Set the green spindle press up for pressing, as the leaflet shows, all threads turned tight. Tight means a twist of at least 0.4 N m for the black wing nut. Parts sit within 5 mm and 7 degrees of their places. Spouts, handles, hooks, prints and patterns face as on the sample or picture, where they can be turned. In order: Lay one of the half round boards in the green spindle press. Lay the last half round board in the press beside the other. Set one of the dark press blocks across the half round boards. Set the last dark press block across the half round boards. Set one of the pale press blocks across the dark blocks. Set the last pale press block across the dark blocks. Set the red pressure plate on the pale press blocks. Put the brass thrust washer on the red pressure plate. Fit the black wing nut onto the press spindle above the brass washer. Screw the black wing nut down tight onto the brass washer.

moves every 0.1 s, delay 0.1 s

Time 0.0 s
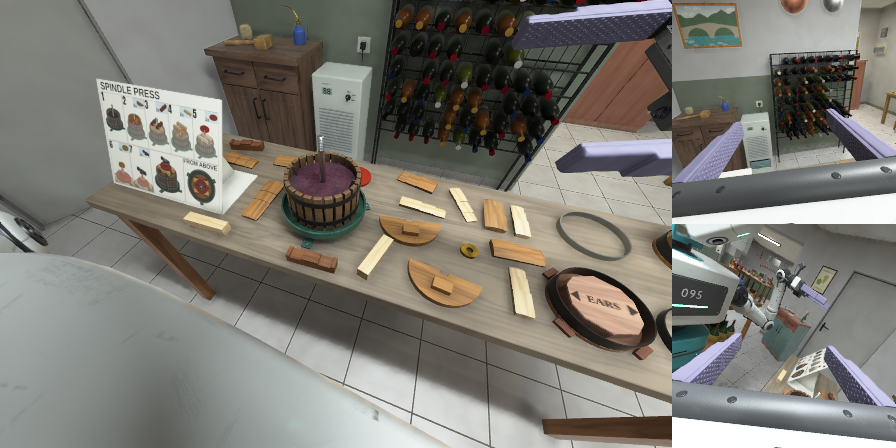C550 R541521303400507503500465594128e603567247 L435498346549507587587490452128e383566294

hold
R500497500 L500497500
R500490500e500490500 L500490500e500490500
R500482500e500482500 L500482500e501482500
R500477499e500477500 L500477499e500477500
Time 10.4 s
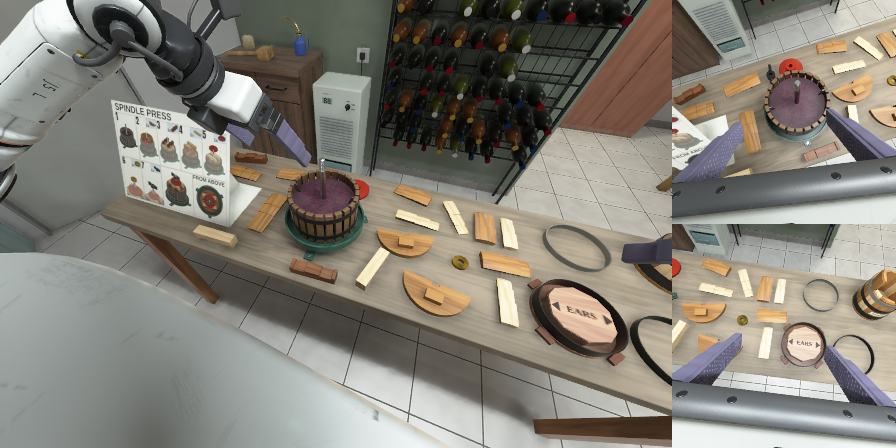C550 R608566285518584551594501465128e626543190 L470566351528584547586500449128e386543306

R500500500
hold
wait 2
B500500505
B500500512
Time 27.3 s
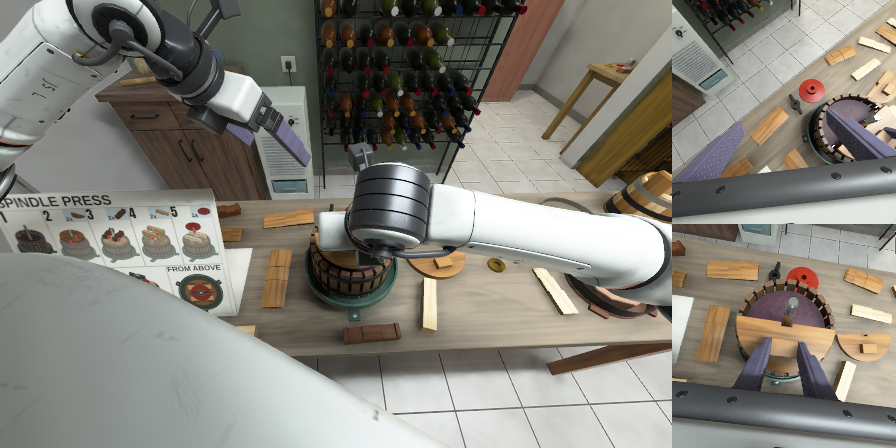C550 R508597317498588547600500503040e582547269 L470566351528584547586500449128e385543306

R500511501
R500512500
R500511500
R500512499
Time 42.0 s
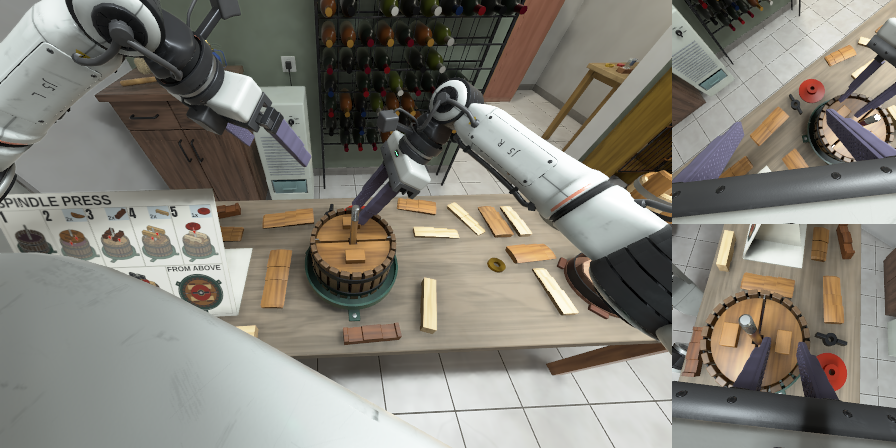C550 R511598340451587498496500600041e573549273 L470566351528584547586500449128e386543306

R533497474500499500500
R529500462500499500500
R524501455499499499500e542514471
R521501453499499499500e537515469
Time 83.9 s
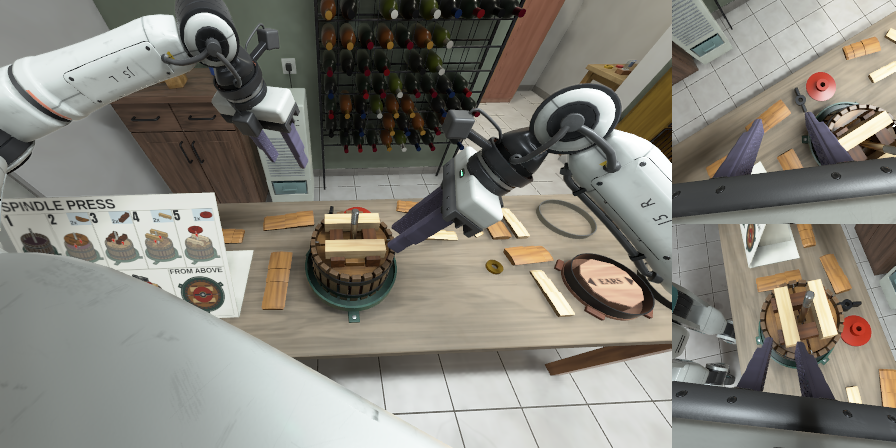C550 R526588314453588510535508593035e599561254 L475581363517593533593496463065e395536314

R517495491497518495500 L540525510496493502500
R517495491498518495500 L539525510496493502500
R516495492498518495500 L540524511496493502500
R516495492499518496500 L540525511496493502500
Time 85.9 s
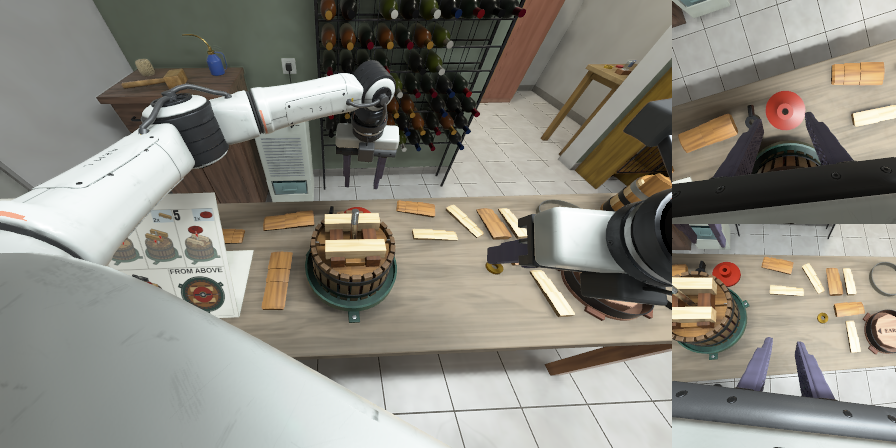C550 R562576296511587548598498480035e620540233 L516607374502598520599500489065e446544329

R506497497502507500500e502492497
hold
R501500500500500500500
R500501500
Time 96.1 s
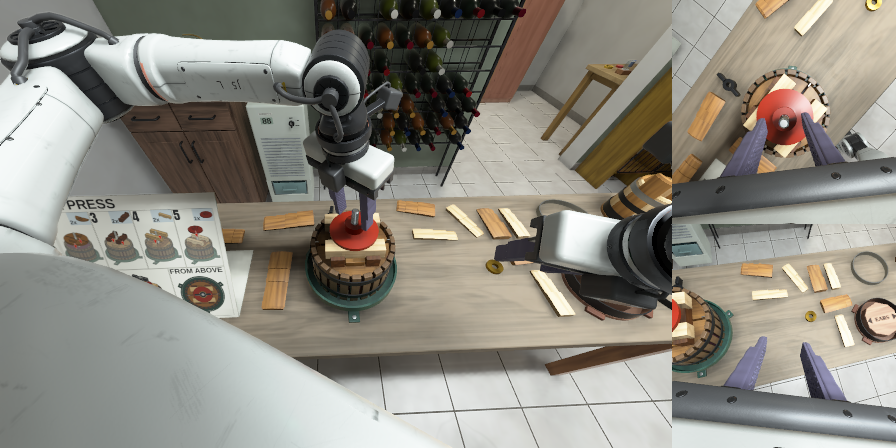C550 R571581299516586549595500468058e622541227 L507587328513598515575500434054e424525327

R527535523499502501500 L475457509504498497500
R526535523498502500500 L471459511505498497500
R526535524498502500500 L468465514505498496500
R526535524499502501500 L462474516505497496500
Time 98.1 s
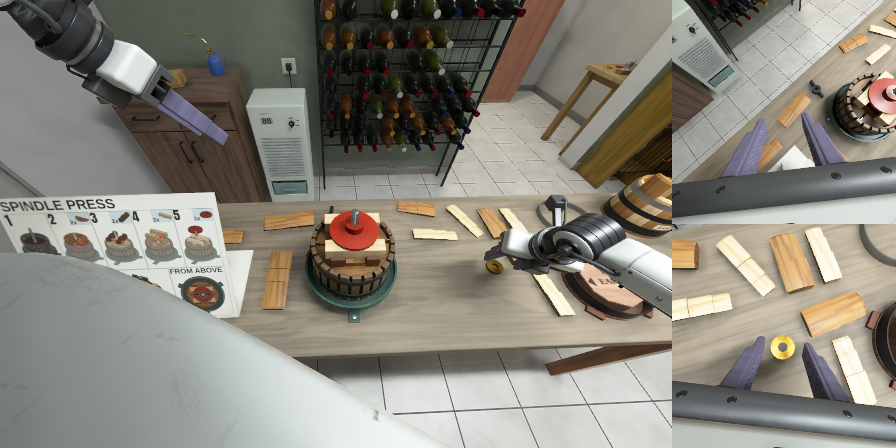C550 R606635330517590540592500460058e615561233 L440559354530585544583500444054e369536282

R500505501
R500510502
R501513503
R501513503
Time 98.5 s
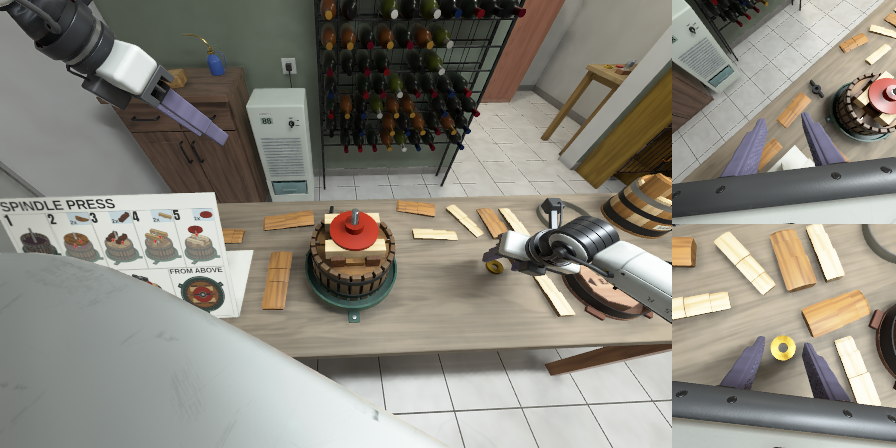C550 R606638331517590539592500460058e615562233 L440559354530585544583500444054e369536282

R500512502
R500510502
hold
hold
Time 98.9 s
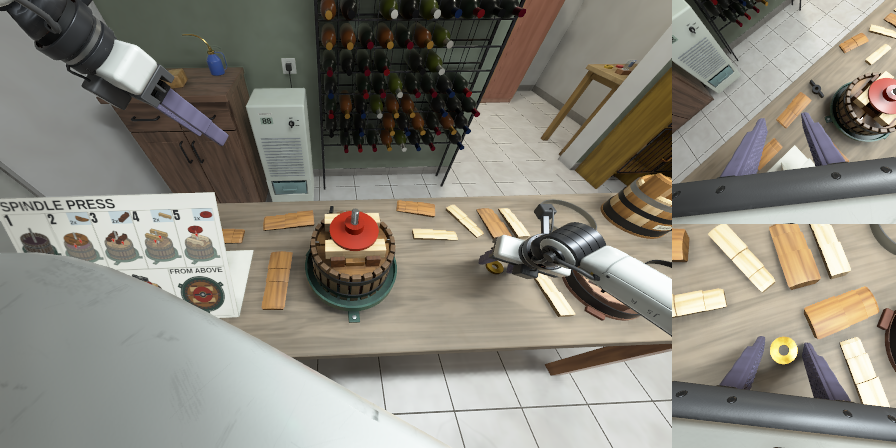C550 R607643332517590539592500460058e613564234 L440559354530585544583500444054e369536282

R500500500
R501500500500500500460
R500500500500500500460
R500500500500500500460
R500500500500500500460
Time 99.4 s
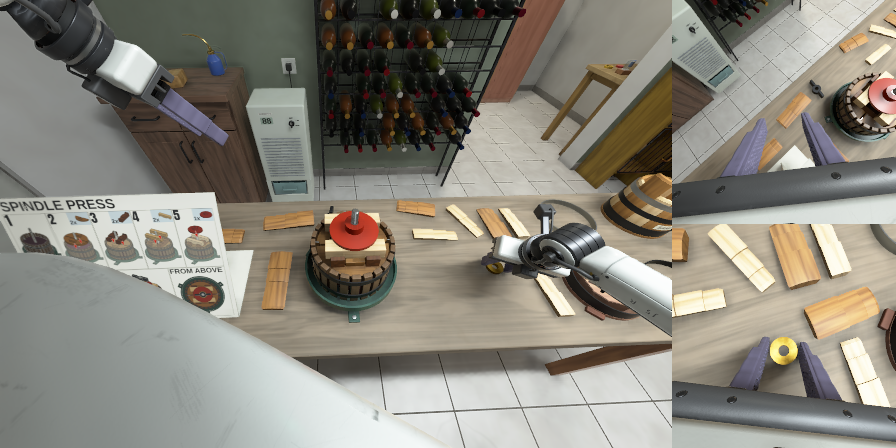C550 R607643332517590540592500460039e613564235 L440559354530585544583500444054e369536282

R500500500500500500490
R500500500500500500490
R500500500500500500490
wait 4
R500491500
R499480500
R491468500500498500500
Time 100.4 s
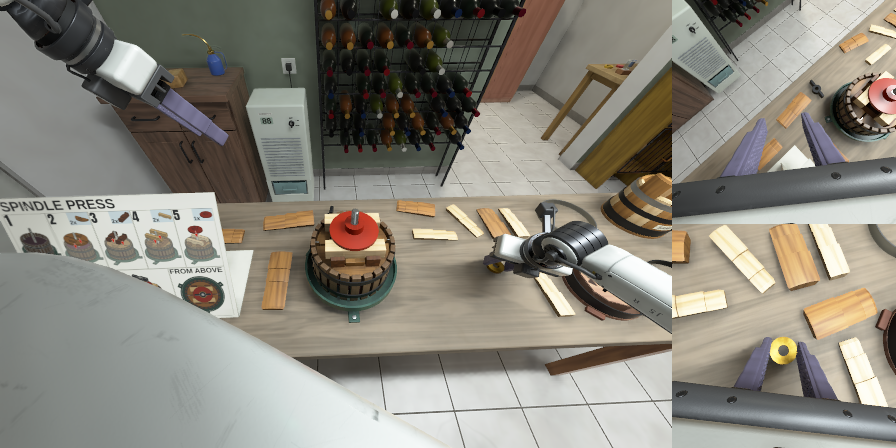C550 R606640332517590540592500460039e613564234 L440559354530585544583500444054e369536282

R481462499499496500500
R469461499499494500500
R460465499498492500500
R457468499498490500500
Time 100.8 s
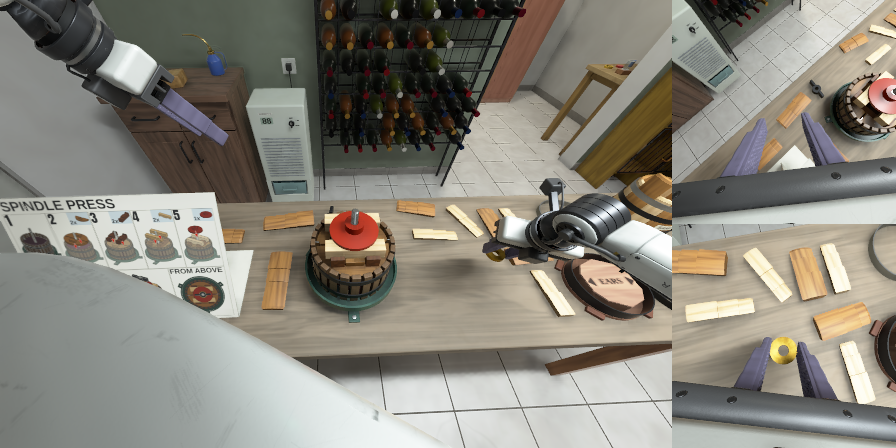C550 R596624332514591540594500467039e615558235 L440559354530585544583500444054e369536282

R456467499499490501500
R457467499499491501500
R456467499499491501500e493486516
R456467499500490500500e491484518
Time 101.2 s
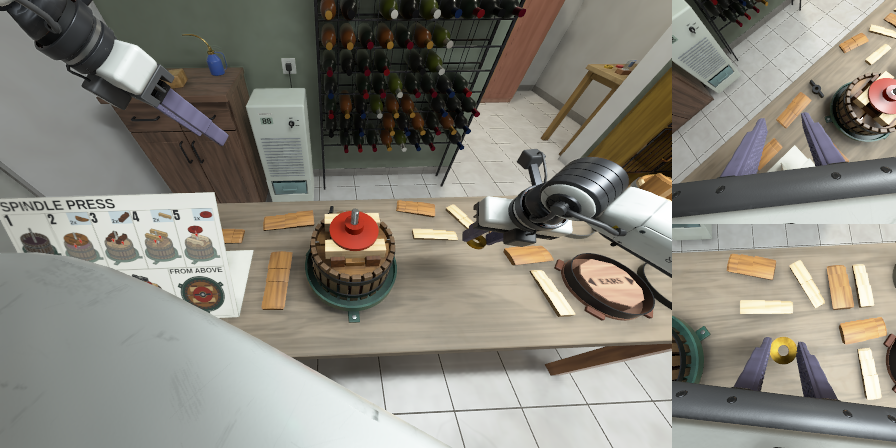C550 R577610331508591540598500481039e613553241 L440559354530585544583500444054e369536282

R457467499500490500500e489484519
R456467499500491501500
R456467499500491501500
R456467499500490500500
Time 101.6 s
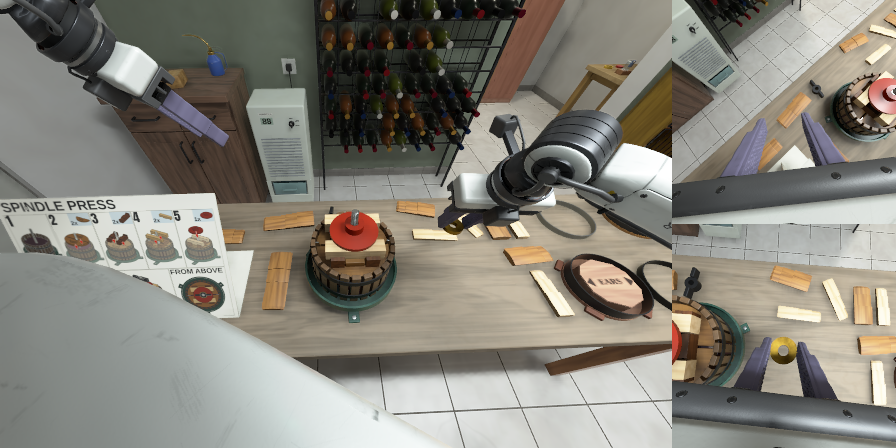C550 R558596331502591541600500495039e609547249 L440560354530585544583500444054e369536281

R457467499500490500500
R456469498500491501500
R454472498500490501500
R450479499501489500500
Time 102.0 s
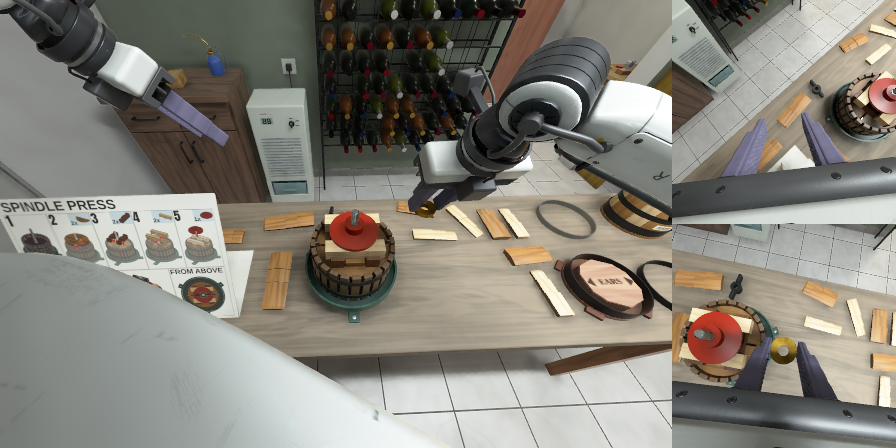C550 R538582330496591540599500510039e600540258 L440560354530585544583500444054e369536281

R448487499501490500500
R449496498501490501500
R453503498502491501500
R464507499502493500500
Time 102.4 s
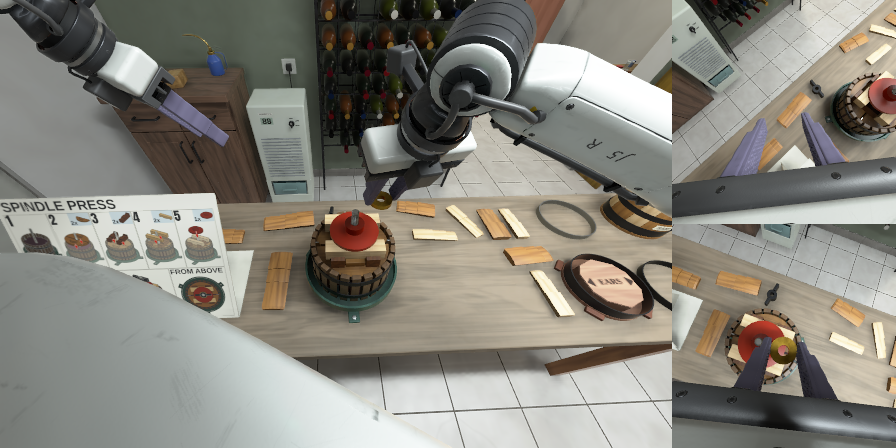C550 R516577330489591540597500526039e588536267 L440560354530585544583500444054e369536281

R476507499501496500500
R489504500500498501500
R497501500
hold
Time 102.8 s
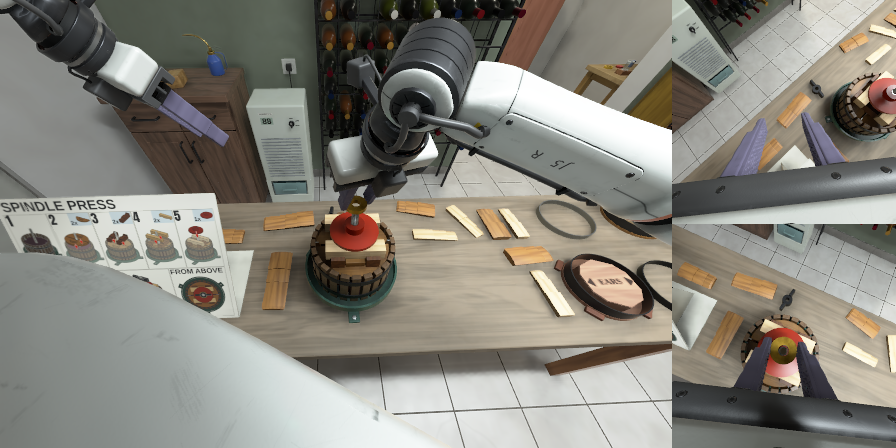C550 R507580330487590541595500531039e582537270 L440560354530585544583500444054e369536281

hold
R501502500
R501504500
R501506500
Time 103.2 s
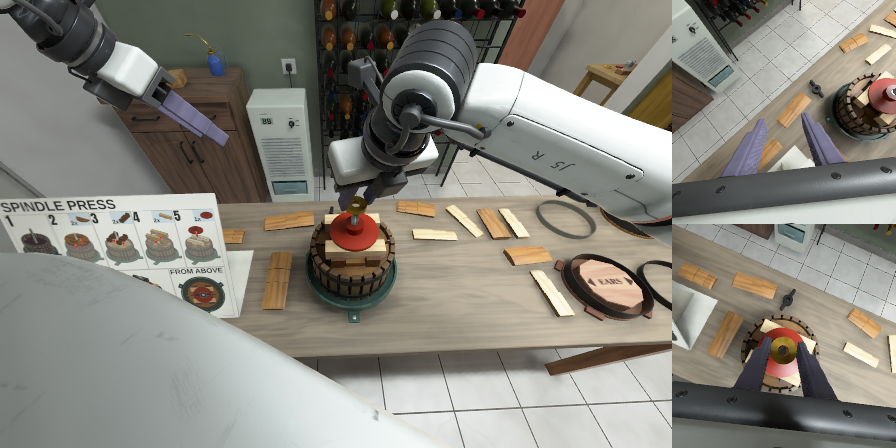C550 R507580330487590541595500531039e582537270 L440560354530585544583500444054e369536281

R500507500
R500509500
R500511500
R500516500
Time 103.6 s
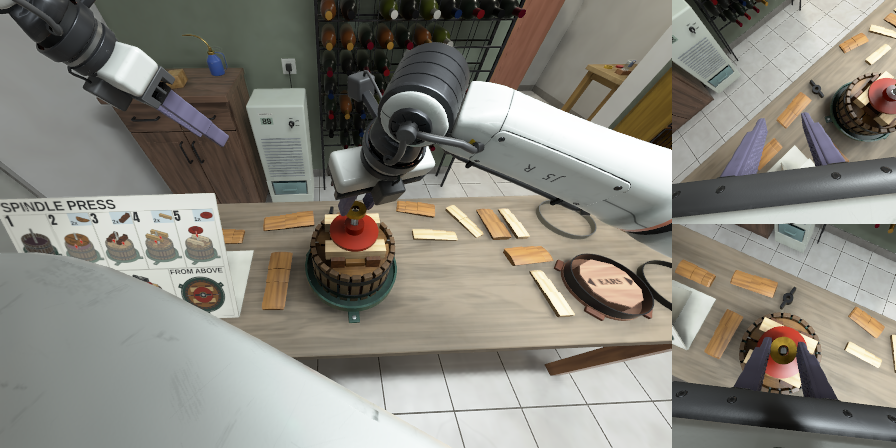C550 R507584330487590541595500531039e582539270 L440560354530585544583500444054e369536281

R500520500
R500517500
R500510499
R500504499
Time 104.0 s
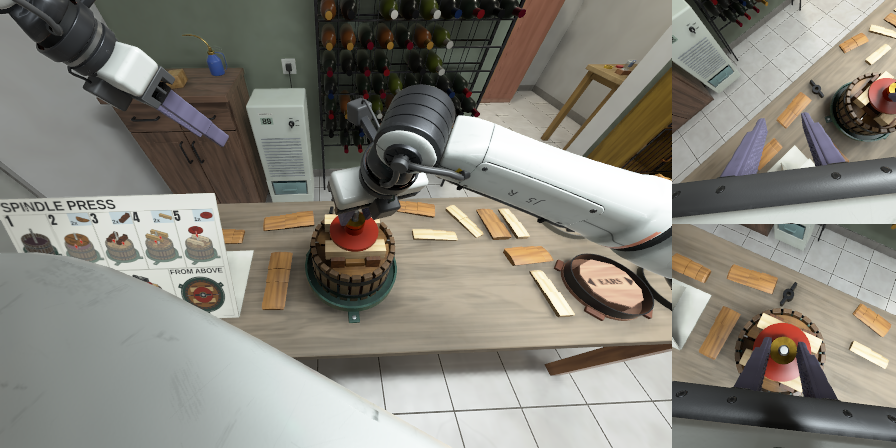C550 R507591330487590541595500531039e583543269 L440560354530585544583500444054e369536281

hold
hold
R500501500500500500517
hold
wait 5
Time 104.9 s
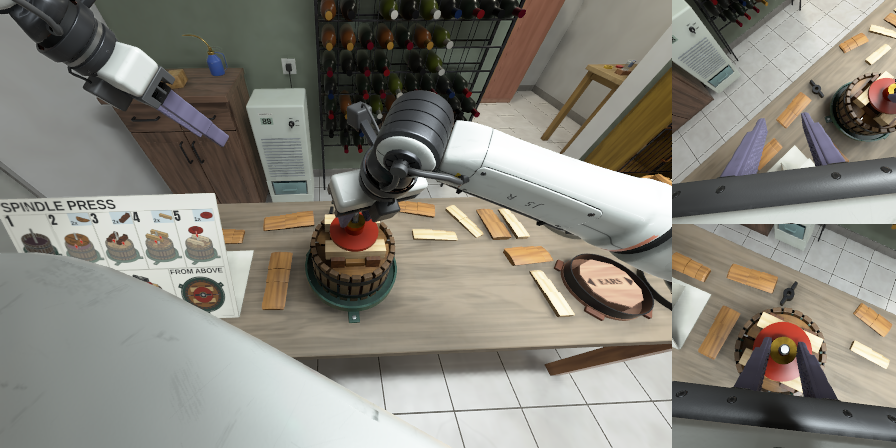C550 R507592330487590541595500531039e583543269 L440560354530585544583500444054e369536281

hold
R500495499 L503503501499499500496
R501487497 L509508503497497500500
R504478494 L516515506494494500500
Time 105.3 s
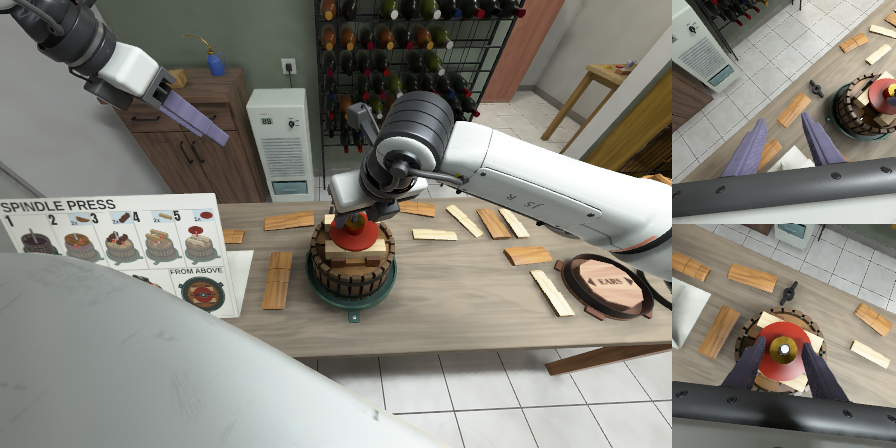C550 R507591329487590541595500531056e583543269 L441560354530585543583499445054e369536282

R509472489500502500500 L523522509492491500500
R521474484500506499500 L529527511490489500500
R536485478500511499500 L531529511489487500500
R545494475501514499500 L532530511490487500500
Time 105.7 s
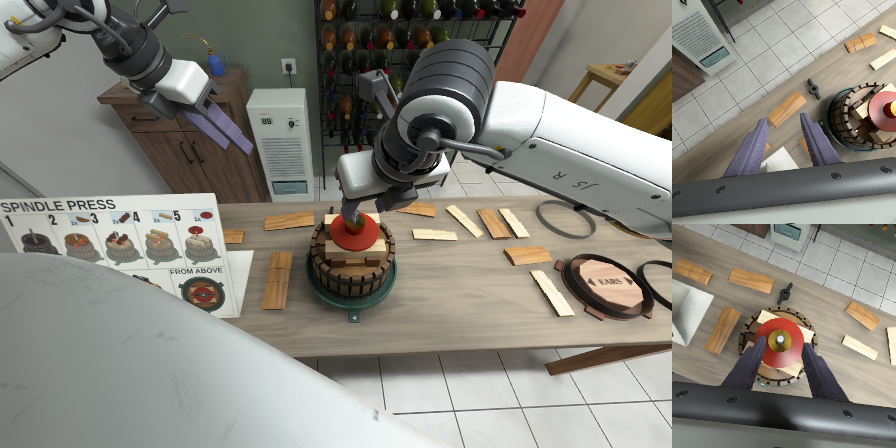C550 R512580325489590542596499527056e587538268 L450569358524590536590493456050e375533293

R548497474502515499500 L532530511490487501500
R548496473502515500500 L532530512490486501500e533495534
R548496473501515500500 L532530512490486502500
R548496473502515500500 L532529512491487502500
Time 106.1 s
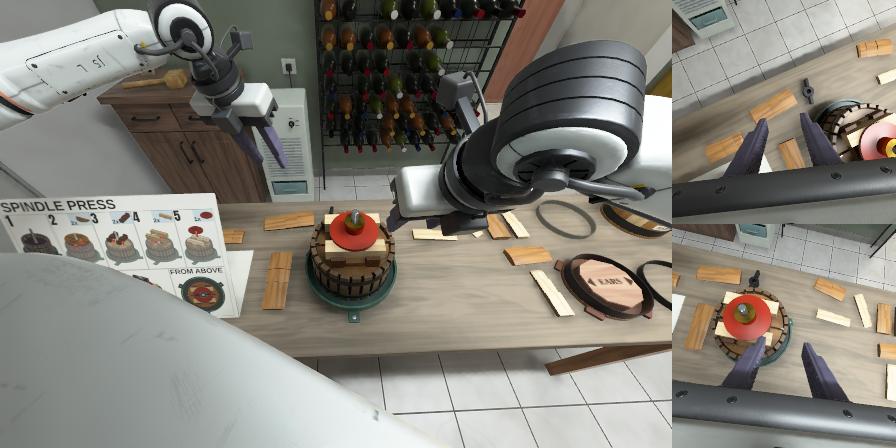C550 R532578313499589546600499506056e602537257 L465583363517595525597489477050e389531309

R548496474503515500500 L531530511491487502500
R547497474502515499500 L531529511491486503500
R545496475502514500500 L532529511491486503500
R537497479503512500500 L531529511492486503500
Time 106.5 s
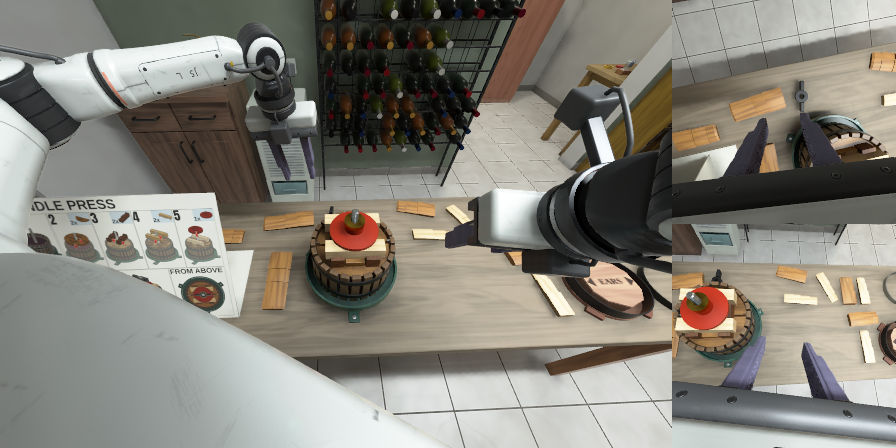C550 R553575301509587549599499483056e614537243 L479596368508599513600492500050e408532322

R527498485502509500500 L529527511493487504500
R515499492501505500500 L524522509495489503500
R506500497 L517516507497492502500
L510509505498496501500
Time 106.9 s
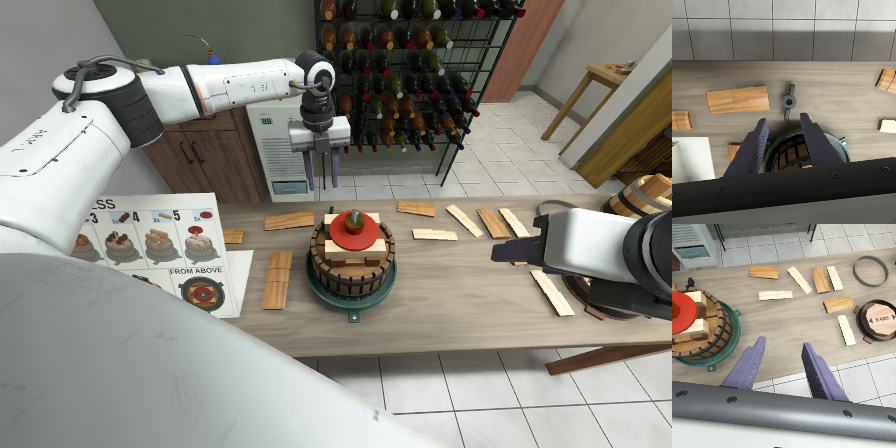C550 R565574294515585551595501470056e620538231 L491607372501600502598498520050e428536328

hold
hold
L499499500501500500500
hold
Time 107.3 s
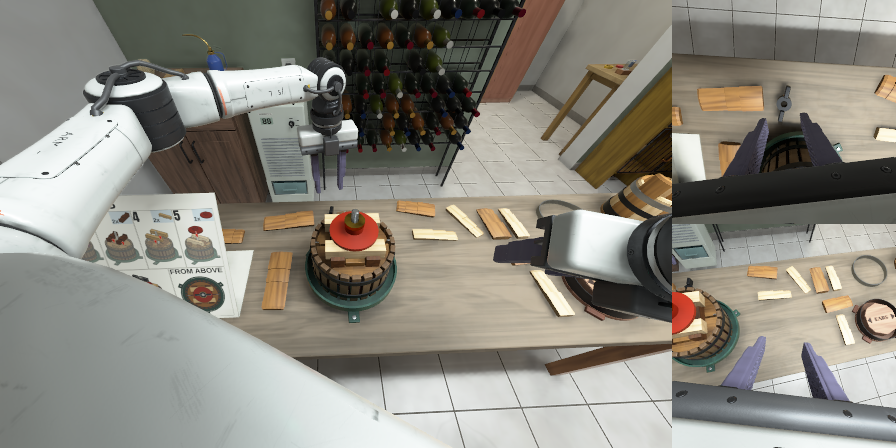C550 R565574294516585551595500470056e621538230 L494610373500600500597500523050e433537329

L500500500
Le502494500
Le503487500
Le504481499
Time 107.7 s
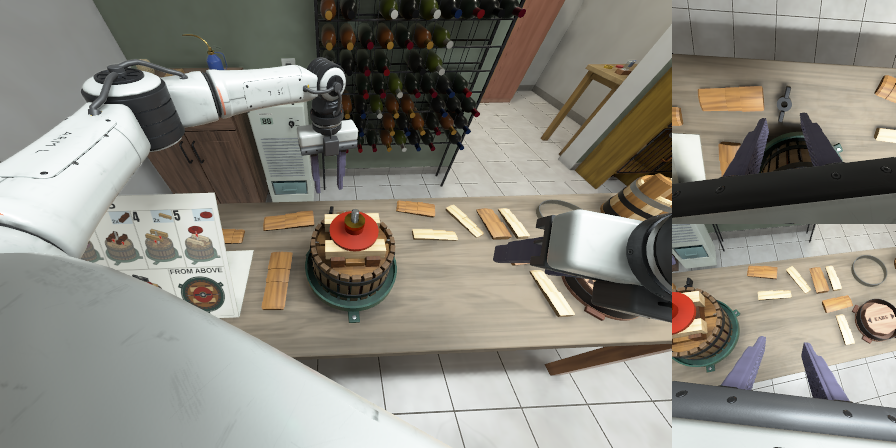C550 R565574294516585551595500470056e621538230 L494610373500600500597500524050e433536329

Le505475500
Le503482499
Le503487499
hold
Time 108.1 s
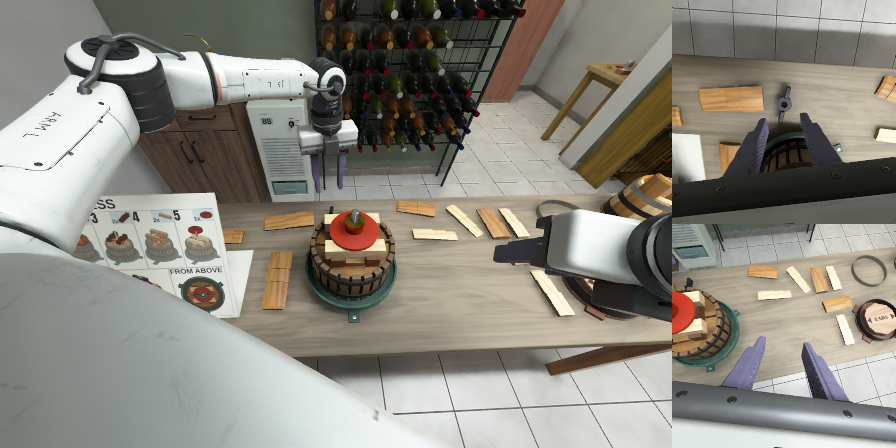C550 R565574294516585551595500470056e621538231 L494610373500600500597500524050e434529329

hold
hold
L500508500
L500518500
